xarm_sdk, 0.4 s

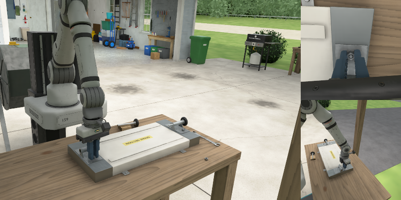R 508 -91 63, 0 0 -100, 7 -100 0, 12. Base. Camera 1263 -531 563, -69 65 -31, 67 74 6
arm.set_servo_cartesian([508.3, -91.1, 62.6, -179.7, -0.2, 3.9])
arm.set_gripper_position(92)
base.move(0.0, 0.0, 0.0)

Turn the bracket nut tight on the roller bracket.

arm.set_servo_cartesian([507.5, -91.2, 62.4, -179.8, -0.2, 4.1])
arm.set_gripper_position(208)
base.move(-0.2, 0.0, 0.0)
